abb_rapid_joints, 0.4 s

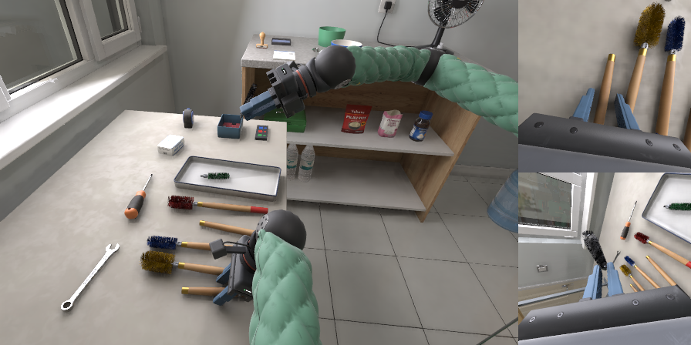R joints 95 66 -84 121 -126 49 -63, 814 -274 306, 83 31 -47, -28 -50 -82, 11. L joints 85 26 -96 106 -130 85 95, 803 -15 17, 52 10 -85, 19 -98 0, 37. Torso joints 503. Camera 680 308 577, 14 -79 -59, -98 -20 4
T_ROB_R: MoveAbsJ [94.6,66.1,-83.7,121.1,-125.7,49.3,-62.7], vmax, fine, tool0;
T_ROB_R: g_MoveTo 10.9;
T_ROB_L: MoveAbsJ [84.7,26.3,-95.9,106.3,-129.5,85.1,94.7], vmax, fine, tool0;
T_ROB_L: g_MoveTo 37.2;
Set_torso [502.7];

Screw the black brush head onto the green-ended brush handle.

T_ROB_R: g_MoveTo 0.0;
T_ROB_L: MoveAbsJ [84.7,26.4,-95.9,106.4,-129.5,85.1,94.7], vmax, fine, tool0;
T_ROB_L: g_MoveTo 0.2;
